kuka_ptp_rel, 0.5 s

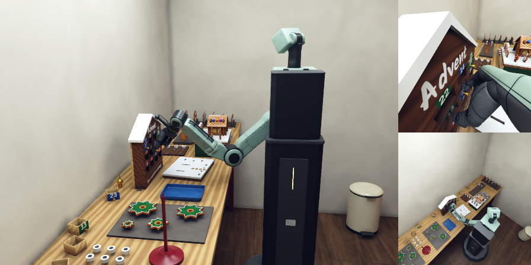R joints -108 44 91 -42 -106 95, 0 706 1022, -10 57 -81, 99 7 -8, 43, tips 19 13 149, 19 98 150, 8 52 89, -13 48 79. Torso joints 545. Base. Camera -1717 177 1611, 95 16 -28, 16 -99 -2

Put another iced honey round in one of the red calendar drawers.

PTP_REL {A1 -0.97, A2 -2.90, A3 6.35, A4 -1.25, A5 -2.99, A6 -1.90}
GRIP(43.1)
